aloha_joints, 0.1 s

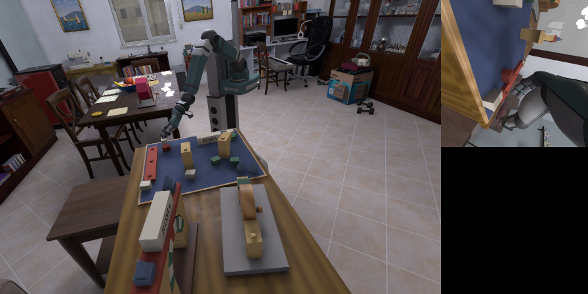R joints 92 49 96 -27 -67, 11 -710 74, -57 -58 -58, 71 -70 0, 57, tips 15 11 125, 21 82 126, 4 83 126. Torso joints 636. Base. Camera 885 -1328 589, -53 66 -53, 81 58 -9
[1.604, 0.854, 1.670, -0.475, -1.171, 0.59, 0.015, 0.011, 0.125, 0.021, 0.082, 0.126, 0.004, 0.083, 0.126, 0.636, 0.000, 0.000, 0.000]

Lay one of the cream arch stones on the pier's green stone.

[1.605, 0.865, 1.666, -0.481, -1.170, 0.59, 0.015, 0.011, 0.125, 0.021, 0.082, 0.126, 0.004, 0.083, 0.126, 0.635, 0.000, 0.000, 0.000]
